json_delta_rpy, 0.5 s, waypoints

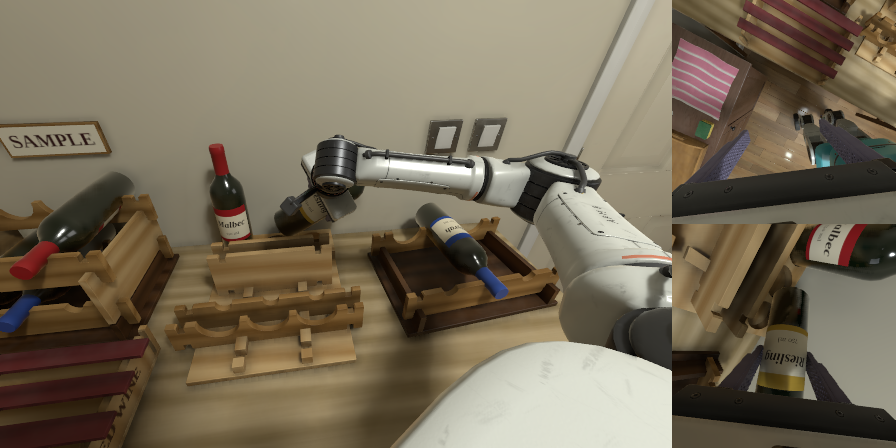R 584 -433 180, 63 -41 -66, 72 -1 70, 75. L 321 299 358, 0 0 -100, 0 -100 0, 128. Base. Head -43 34. Camera 136 -61 513, 60 -56 -56, -68 -73 0

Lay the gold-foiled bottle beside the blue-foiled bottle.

{"right": {"position": {"x": -66.1, "y": -43.9, "z": -0.4}, "rotation": {"roll": 23.6, "pitch": -3.6, "yaw": -23.3}, "grip": 0.50}, "left": {"position": {"x": -1.1, "y": 0.9, "z": 0.1}, "rotation": {"roll": 0.0, "pitch": -0.1, "yaw": 0.0}}, "base": {"forward": -0.1, "left": 0.0, "turn_left": 0.0}}
